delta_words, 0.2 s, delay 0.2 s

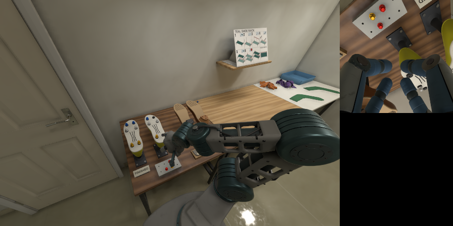R 2 563 406, -21 86 46, -52 -49 70, 27, tips 0 -23 157, 23 0 157, 0 23 157, -23 0 157. Base. Camera 795, 0 64 77, 100 0 0

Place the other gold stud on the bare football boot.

R right 12 down 46 near 17 tipnear 5 ccw 13 tipright 9 close 1t500500500i500500500m500500499r500500499 B500500500
